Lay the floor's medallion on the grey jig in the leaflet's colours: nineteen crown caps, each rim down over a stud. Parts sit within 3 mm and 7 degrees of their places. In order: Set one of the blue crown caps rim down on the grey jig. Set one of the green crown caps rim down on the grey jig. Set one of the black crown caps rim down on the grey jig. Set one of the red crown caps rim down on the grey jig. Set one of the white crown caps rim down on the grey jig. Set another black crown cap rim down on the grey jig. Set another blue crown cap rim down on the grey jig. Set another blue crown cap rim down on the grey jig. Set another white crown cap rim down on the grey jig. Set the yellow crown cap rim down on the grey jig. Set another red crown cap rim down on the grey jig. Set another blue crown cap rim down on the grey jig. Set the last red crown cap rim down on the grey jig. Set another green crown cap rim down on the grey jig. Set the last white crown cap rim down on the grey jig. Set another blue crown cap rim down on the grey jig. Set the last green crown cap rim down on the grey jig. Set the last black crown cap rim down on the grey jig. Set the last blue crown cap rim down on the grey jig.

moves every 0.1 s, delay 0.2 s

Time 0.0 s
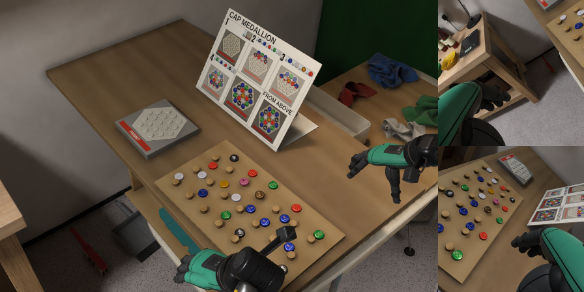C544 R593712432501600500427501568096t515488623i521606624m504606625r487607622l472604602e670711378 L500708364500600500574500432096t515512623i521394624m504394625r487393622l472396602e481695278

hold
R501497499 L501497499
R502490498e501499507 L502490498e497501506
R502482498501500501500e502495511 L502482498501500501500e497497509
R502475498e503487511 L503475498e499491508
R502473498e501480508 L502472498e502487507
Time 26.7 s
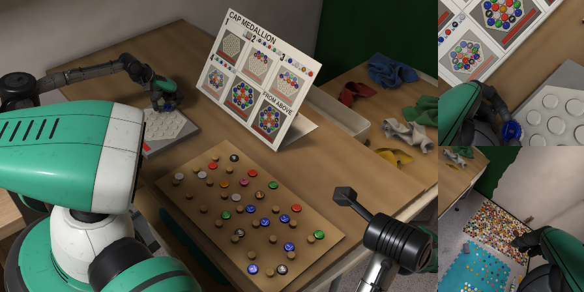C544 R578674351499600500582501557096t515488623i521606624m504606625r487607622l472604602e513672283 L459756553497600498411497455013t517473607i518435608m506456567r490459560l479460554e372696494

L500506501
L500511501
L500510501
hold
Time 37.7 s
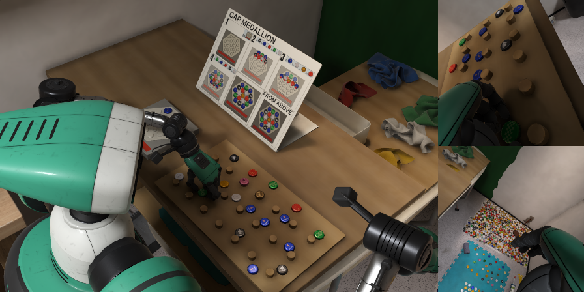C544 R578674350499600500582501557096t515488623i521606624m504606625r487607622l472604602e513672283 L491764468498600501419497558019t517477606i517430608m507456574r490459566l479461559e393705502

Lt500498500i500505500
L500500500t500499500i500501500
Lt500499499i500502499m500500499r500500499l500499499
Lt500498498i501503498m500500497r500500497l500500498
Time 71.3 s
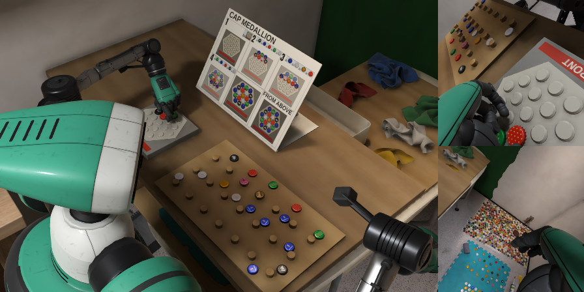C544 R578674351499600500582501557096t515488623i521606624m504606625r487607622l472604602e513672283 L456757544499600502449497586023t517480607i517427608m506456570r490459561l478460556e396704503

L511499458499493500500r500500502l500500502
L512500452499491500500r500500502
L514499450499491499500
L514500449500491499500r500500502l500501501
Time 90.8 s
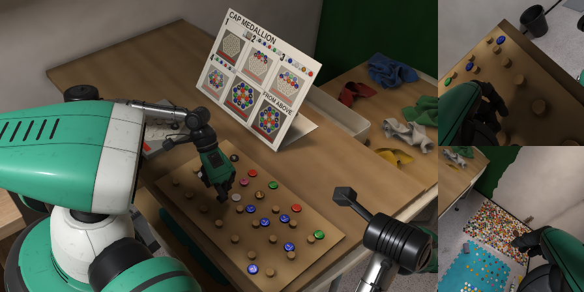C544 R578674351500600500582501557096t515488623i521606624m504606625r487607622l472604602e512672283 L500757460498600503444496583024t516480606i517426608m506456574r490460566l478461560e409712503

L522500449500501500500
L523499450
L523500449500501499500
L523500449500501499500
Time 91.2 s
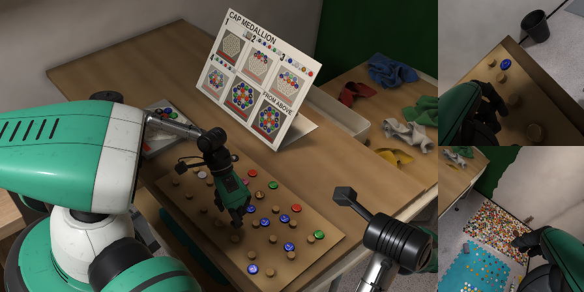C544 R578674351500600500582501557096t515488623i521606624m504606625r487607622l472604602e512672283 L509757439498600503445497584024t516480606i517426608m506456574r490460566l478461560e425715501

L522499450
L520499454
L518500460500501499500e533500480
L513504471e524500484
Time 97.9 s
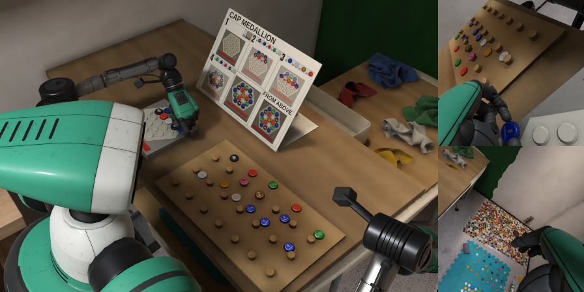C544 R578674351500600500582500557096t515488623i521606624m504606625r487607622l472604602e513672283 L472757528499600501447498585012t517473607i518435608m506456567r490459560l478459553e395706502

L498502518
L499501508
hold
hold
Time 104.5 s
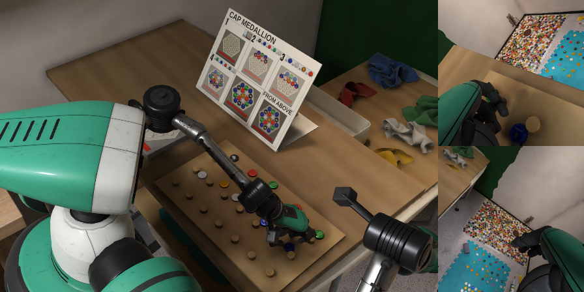C544 R578674351499600500582501557096t515488623i521606624m504606625r487607622l472604602e513672283 L548759423497600499402497483023t516480606i517427607m506456574r490460566l478461559e466696480

L500507500
L500503500
hold
hold
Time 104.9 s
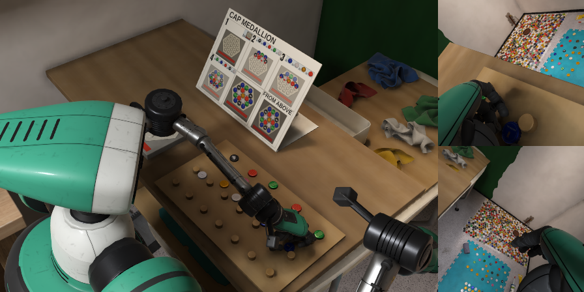C544 R578674350499600500582501557096t515488623i521606624m504606625r487607622l472604602e513672283 L548764423497600499401497483023t516480606i517427607m506456574r490460566l478461559e467698480

Lt501495500i501504501
hold
Li500505501
L499501500t500498500i500505500
Li500505500
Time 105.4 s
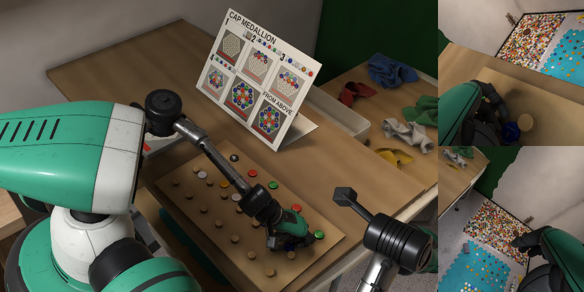C544 R578674350499600500582501557096t515488623i521606624m504606625r487607622l472604602e513672283 L548764423497600499401497483018t517476606i517430608m506456574r490460566l478461559e467698479

Lt500498500i500505500
Lt500497500i500505501
Lt500501500i500501500
Lt500498498i500502498m500500498r500500498l501500499
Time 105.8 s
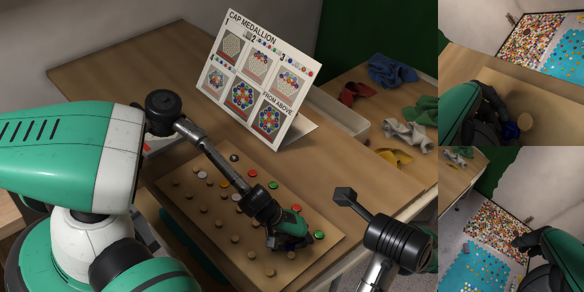C544 R578674350499600500582501557096t515488623i521606624m504606625r487607622l472604602e513672283 L548764423497600499401497483013t517474607i517435607m506456574r490460566l478461559e467698480

Lm500500497r500500497l501500497
L500499500t500496499i500503499m500500497
L500496500t500497499m500500497r500500497l500500497
L500491500m500500497r500500497l500499498
L500485500m500500497
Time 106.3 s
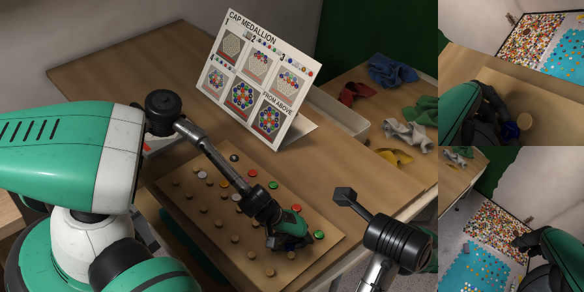C544 R578674350499600500582501557096t515488623i521606624m504606625r487607622l472604602e513672283 L548764423497600499401497483013t517473606i517435607m506456571r490460563l479461557e467698480

L499485504e497489503
L498489511m500500498r499499499l500499499
L493495523
L487498534
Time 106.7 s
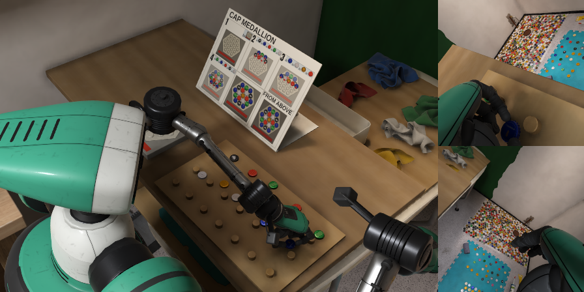C544 R578674350499600500582501557096t515488623i521606624m504606625r487607622l472604602e513672283 L548760423497600499401497483013t517473607i517434608m506456568r491460561l479460555e466696480

L479499542i501505498r500499499
L471500544e461496530
L465500544e456495529
L463499543e453496526
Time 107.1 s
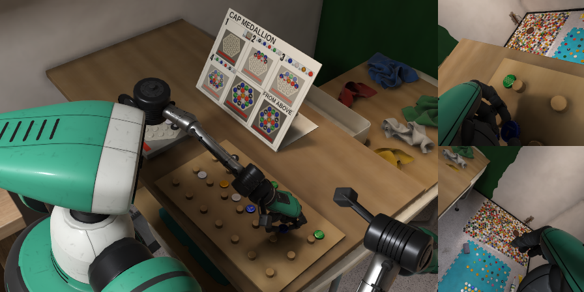C544 R578674350499600500582501557096t515488623i521606624m504606625r487607622l472604602e513672283 L543758436497600500402497483012t517473607i517434608m506456566r490459560l478459554e457695488

L463500543e450498523
L463500543e448498519
L463500543e446499515
L463500543e445500511
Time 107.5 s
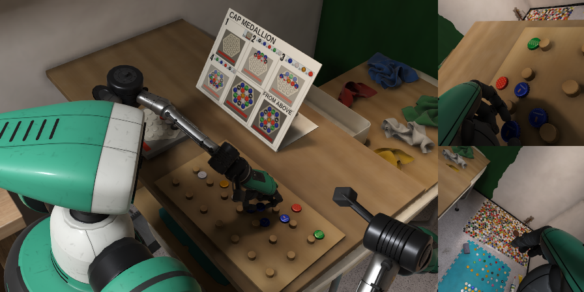C544 R578674350499600500582501557096t515488623i521606624m504606625r487607622l472604602e513672283 L531758451498600499401498483012t517473607i518434608m506456566r490459559l478459554e438693500

L463500542e444501507
L463500542e444502503
L463500543e447502498
L463500543e449503494
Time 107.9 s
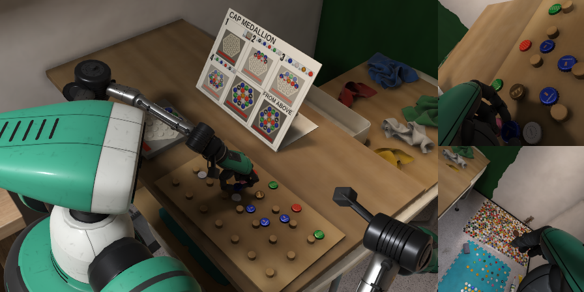C544 R578674351499600500582501557096t515488623i521606624m504606625r487607622l472604602e513672283 L514759471498600499401498483012t517473607i518434608m506456566r490459559l478459554e416694505

L463499542e450502491
L463500542
L463500543
L463498543
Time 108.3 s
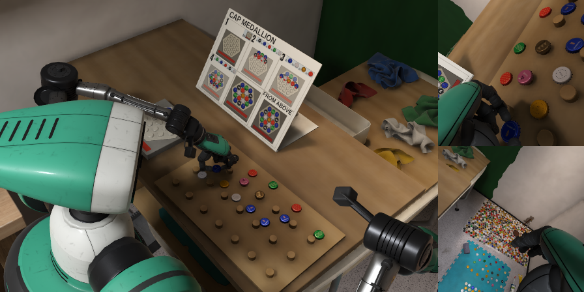C544 R578674351499600500582501557096t515488623i521606624m504606625r487607622l472604602e513672283 L499758488497600500401497483012t517473607i518434608m506456566r490459559l478459554e394694503

L462497543
L463496542
L463496542
L463498542
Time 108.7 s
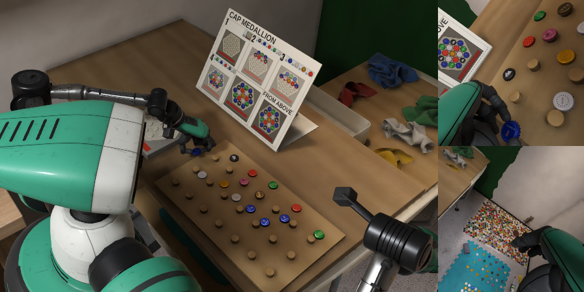C544 R578674351499600500582501557096t515488623i521606624m504606625r487607622l472604602e513672283 L485758503497600499402497483012t517473607i518434608m506456566r490459559l478459554e378696497

L463499543
L463500543500500500500
L463500543e490504491
L463499542e493504493
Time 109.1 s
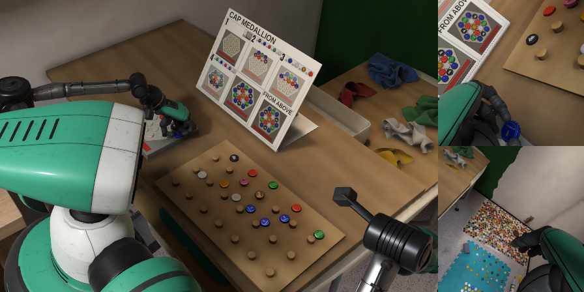C544 R578674350499600500582501557096t515488623i521606624m504606625r487607622l472604602e513672283 L470757520497600499402497483012t517473607i518434608m506456566r490459559l478459554e368697491

L464500541e496503496
L466498539e499500498
L471501532e501500500
L479501523e502500501
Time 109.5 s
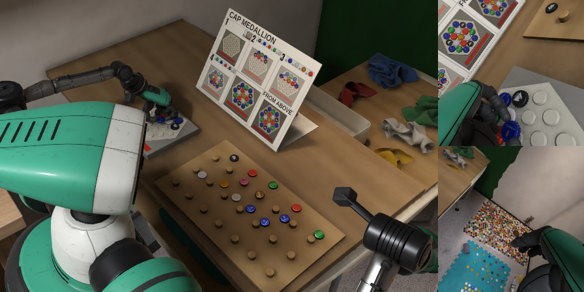C544 R578674351499600500582501557096t515488623i521606624m504606625r487607622l472604602e513672283 L455757538497600499402497483012t517473607i518434608m506456566r490459559l478459554e365698488

L489502514e503500501
L495501506e501501500
L499500501
hold
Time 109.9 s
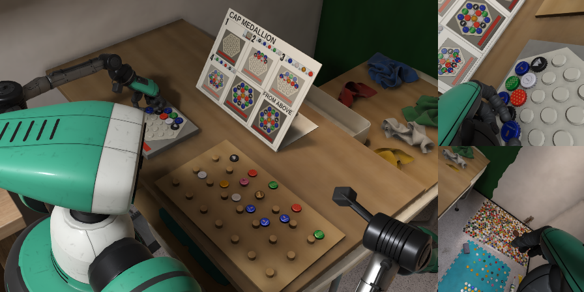C544 R578674351499600500582501557096t515488623i521606624m504606625r487607622l472604602e513672283 L444757550497600499402497483012t517473607i518434608m506456566r490459559l478459554e365698488

hold
L501503500
L501505500
L500504500
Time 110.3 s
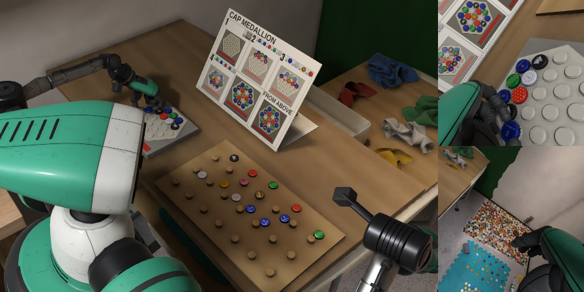C544 R578674350499600500582501557096t515488623i521606624m504606625r487607622l472604602e513672283 L444758550497600499402497483012t517473607i518434608m506456566r490459559l478459554e365699489

hold
hold
Lt499499499i500503499
L500500500t500501500i500501500
Li500499500
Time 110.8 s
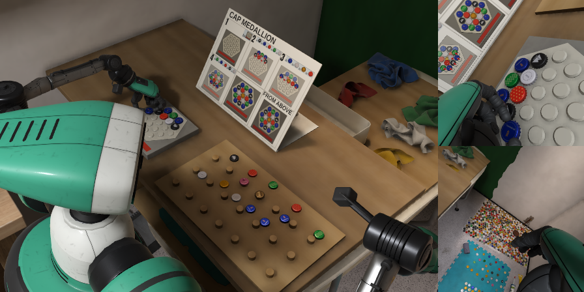C544 R578674350499600500582501557096t515488623i521606624m504606625r487607622l472604602e513672283 L444759550497600500402497483013t517473607i518435608m506456566r490459559l478459554e365699489

L500499500t500502500i500498500
L500496500t500503500i500496500
L501493499t500504500i500495500m500500501r500500501l500500501
L504494494t499505500i499494500m500500504r500501503l500501502
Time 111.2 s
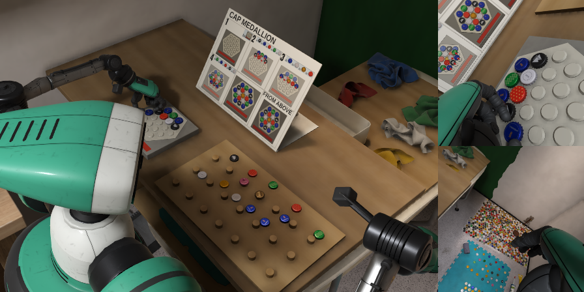C544 R578674351499600500582501557096t515488623i521606624m504606625r487607622l472604602e513672283 L444759550497600499402497483015t517475607i517433608m506456566r490459559l478459554e365699489

L508497488t499503500m500500506r500501505l500501504
L515499479m500500505l501502503
L521499470m500500503l501501503
L527500462m500500502r500500502
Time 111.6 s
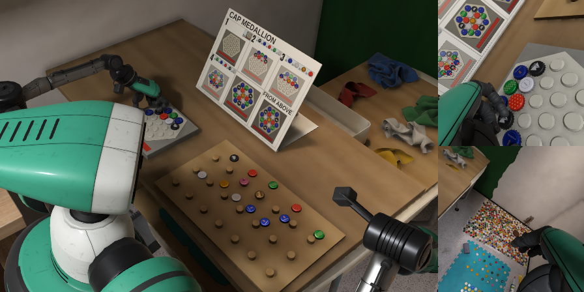C544 R578674351499600500582501557096t515488623i521606624m504606625r487607622l472604602e513672283 L446757547497600500402497483023t516480607i517427608m506457571r490460563l478460557e365699488

L530500457500499500500
L532500454l500500501
L532500454
L533500454
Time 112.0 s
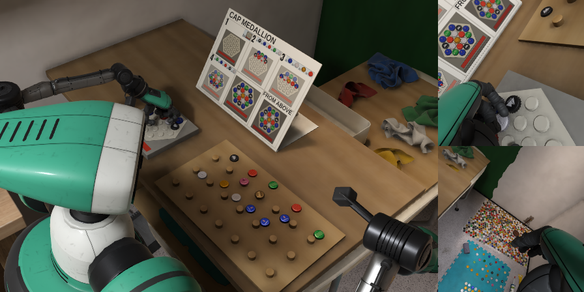C544 R578674350499600500582501557096t515488623i521606624m504606625r487607622l472604602e513672283 L457757532497600500402497482023t516480607i517427608m506457574r490460566l479461559e364698487

L532499454
L532500454
L532500455500499500500
L533500454
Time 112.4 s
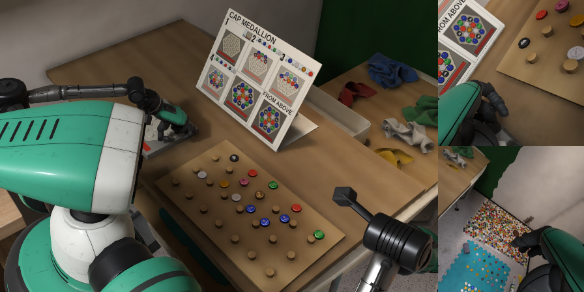C544 R578674351499600500582501557096t515488623i521606624m504606625r487607622l472604602e513672283 L470757513497600500402497482023t516480607i517427608m506457574r490460566l478461560e366697490

L532499455
L529500459
L525501465e528496515
L518504474e523494511
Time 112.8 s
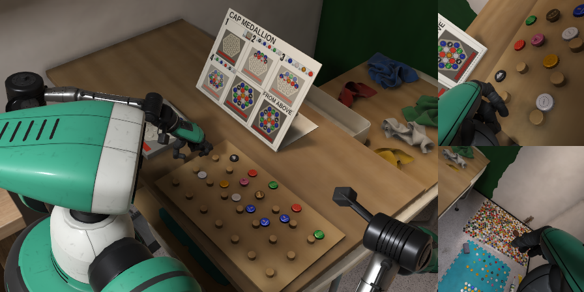C544 R578674350500600500582501557096t515488623i521606624m504606625r487607622l472604602e513672283 L483757495497600500402497481023t516480607i517427608m506457574r490460566l478461560e376697496

L512507483e517497507
L505507491
hold
L500500500
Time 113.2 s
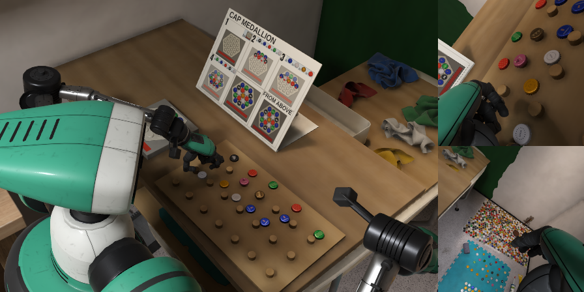C544 R578674350499600500582501557096t515488623i521606624m504606625r487607622l472604602e513672283 L490758485497600500402497481023t516480607i517427608m506457574r490460566l478461560e386695500

hold
hold
L499507500
L498514500
L499515500
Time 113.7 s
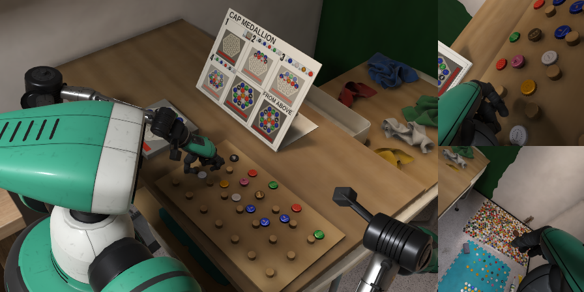C544 R578674350499600500582501557096t515488623i521606624m504606625r487607622l472604602e513672283 L491759484497600500402497481023t516480607i517427608m506457574r490460566l478461560e387696501

L500509501
L500504500
hold
hold
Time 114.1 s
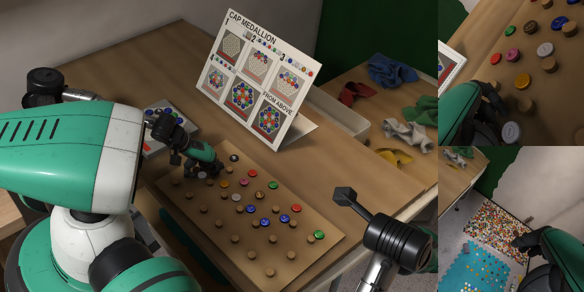C544 R578674351499600500582501557096t515488623i521606624m504606625r487607622l472604602e513672283 L490764485497600500402497481023t516480607i517427607m506457574r490460566l478461560e387697501

Lt500497500i500502501
Lt501494500i501504501
Li501505501
Li500505500
Li500505500
